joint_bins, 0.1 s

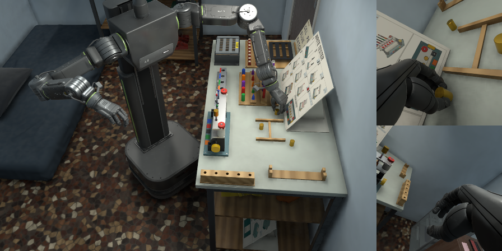R joints 140 105 -118 123 94 -56 -3, 440 -366 291, 31 14 -94, 85 40 34, 21, tips 13 22 105, 20 56 105, 6 57 105, -8 34 55, -18 32 50. L joints 90 52 -120 83 56 -35 62, 612 331 24, 0 0 -100, -100 -10 0, 14, tips 13 -27 105, 20 -53 106, 5 -53 106, -9 -34 51, -18 -33 46. Torso joints 700. Base. Camera 1329 -662 1190, -57 38 -72, 61 79 -7

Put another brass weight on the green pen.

128 128 128 128 128 128 128 68 128 128 128 128 128 128 128 128 128 128 128 128 128 128 128 135 128 127 137 127 119 135 0 128 128 128 128 128 128 128 128 128 128 128 127 128 128 127 128 128 128 128
